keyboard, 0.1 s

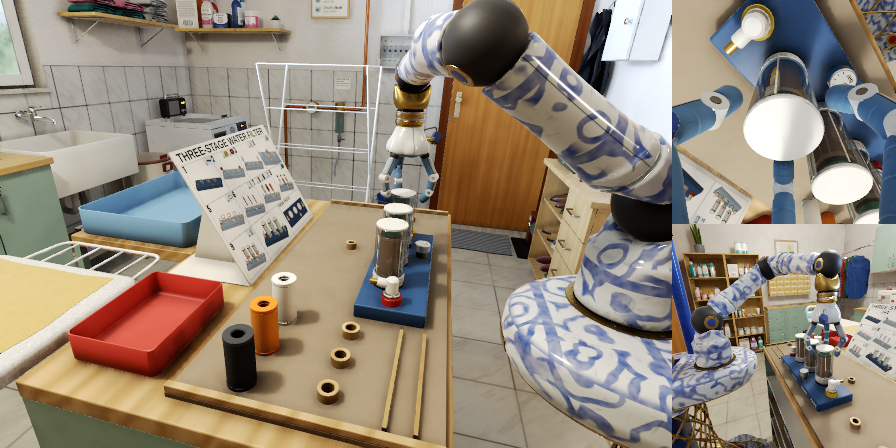R 157 259 833, 1 100 0, 12 0 -99, 68, tips 0 -42 147, 37 21 147, -36 20 146. Base. Camera 422, 1 37 93, 100 -2 0

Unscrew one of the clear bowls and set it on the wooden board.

> x2 thumb 0 3 0 index -2 -1 0 middle 3 -1 0
